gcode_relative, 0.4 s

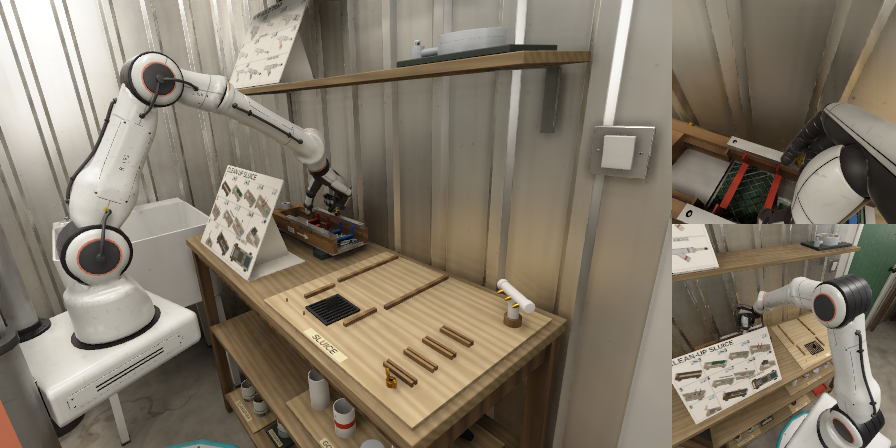R 735 -43 118, 4 46 -88, 94 -32 -12, 44, tips 21 20 177, 21 108 178, 9 62 105, -14 57 94, -30 55 84. Base. Camera -213 -814 483, 75 57 -33, 58 -81 -7

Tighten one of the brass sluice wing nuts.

G91 G1 X11.0 Y-28.7 Z-0.8 A0.0 B0.0 C0.0 S46.4
M100 (index) 0.7 4.2 -0.2
